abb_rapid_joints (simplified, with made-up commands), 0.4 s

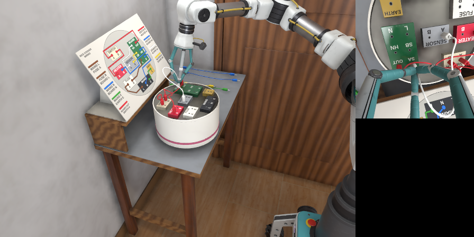R joints 122 44 -97 91 104 -84 0, 721 -209 950, 15 16 -98, 66 71 22, 0, tips 0 -2 199, 5 4 200, -6 4 199. Torso joints 199. Base. Camera 351 764 1553, 29 -73 -61, -94 -32 -7
MoveAbsJ [122.2,43.5,-97.2,91.1,104.4,-84.1,0.4], v10, fine, tool0;
g_MoveTo 0.0;
Set_thumb [0.0,-2.0,199.1];
Set_index [5.3,4.2,199.6];
Set_middle [-6.0,3.7,199.4];
Set_torso [198.7];
Set_base [0.0,0.0,0.0];

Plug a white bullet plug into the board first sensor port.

MoveAbsJ [120.8,43.5,-97.6,91.1,103.6,-83.1,0.3], v30, fine, tool0;
Set_thumb [0.0,5.4,196.5];
Set_index [-3.8,-2.7,195.4];
Set_middle [3.9,-2.5,195.3];
Set_base [-0.1,0.1,0.0];
